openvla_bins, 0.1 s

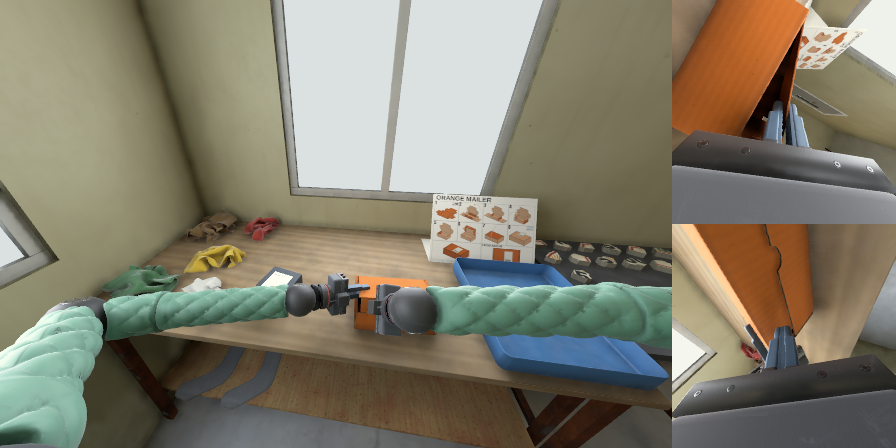R 104 238 627, -22 34 91, -10 92 -37, 0. L 92 206 701, 92 -1 40, 7 -98 -19, 7. Base. Camera 624, 0 -88 -48

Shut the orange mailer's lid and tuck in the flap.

134 119 126 115 131 128 0 128 128 128 128 128 128 17 128 128 128
